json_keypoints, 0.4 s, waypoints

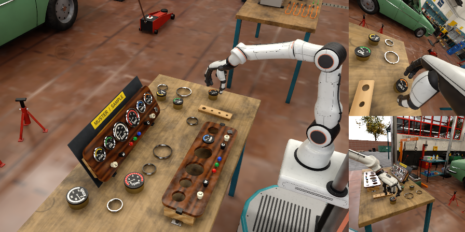R 632 -190 86, -1 1 -100, 84 -55 -2, 72, tips 21 20 177, 34 113 178, 9 113 178, -14 57 94, -30 55 85. Base. Camera 256 1339 1114, 29 -73 -62, -92 -39 3
{"arm": {"points": [633.5, -191.7, 206.4, 593.8, -164.6, 87.2, 670.6, -215.2, 85.6], "thumb": [20.9, 19.8, 176.7], "index": [33.6, 113.1, 178.0], "middle": [9.4, 113.2, 177.9], "ring": [-14.0, 56.8, 93.8], "little": [-30.1, 55.0, 84.9]}, "base": [0.0, 0.0, 0.000]}

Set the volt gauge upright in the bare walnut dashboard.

{"arm": {"points": [637.2, -203.0, 205.4, 598.5, -176.9, 85.6, 674.1, -230.0, 85.2], "thumb": [21.0, 20.3, 176.7], "index": [33.6, 113.3, 178.0], "ring": [-14.1, 58.0, 92.6], "little": [-29.8, 55.0, 84.9]}, "base": [0.0, 0.2, 0.000]}
